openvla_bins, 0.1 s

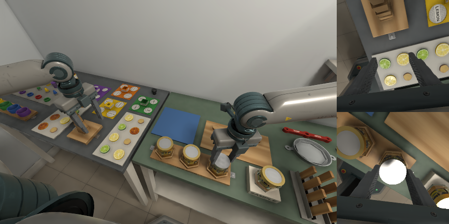R 202 178 515, 0 70 71, 100 -7 7, 61. L -326 49 592, 0 70 71, 44 -64 63, 74. Base. Head 20 45. Camera 585, 0 -70 -71

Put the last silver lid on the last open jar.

128 128 128 128 128 128 117 128 128 128 128 128 128 147 128 128 128 128 128
